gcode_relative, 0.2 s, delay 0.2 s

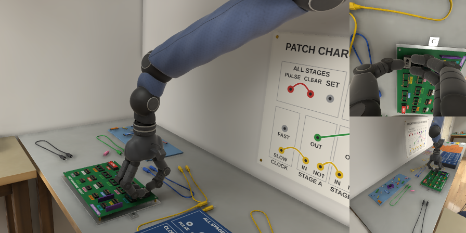R 446 -406 27, 0 0 -100, -73 68 -1, 12, tips 0 -19 156, 15 16 157, -15 16 157. Camera -346 -635 507, 94 18 -30, 20 -98 4

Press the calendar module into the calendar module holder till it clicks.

G91 G1 X0.8 Y-0.3 Z8.8 A0.0 B0.0 C0.0 S10.0
M100 (thumb) 0.0 -8.6 1.8
M100 (index) 0.0 6.9 0.9
M100 (middle) 0.0 6.9 0.8
